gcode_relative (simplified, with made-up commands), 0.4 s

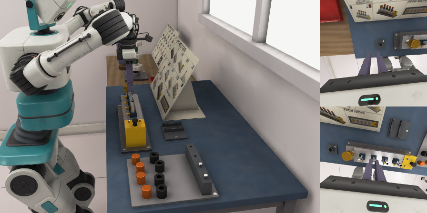R 373 -22 154, 0 0 -100, -1 -100 0, 11. L 353 284 180, 0 0 -100, 7 -100 0, 21. Base. Camera 294 -1216 627, 15 89 -43, 99 -17 -1

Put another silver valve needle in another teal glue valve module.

T1 G91 G1 X0.1 Y0.0 Z1.2 A0.0 B0.0 C0.0 S20.7
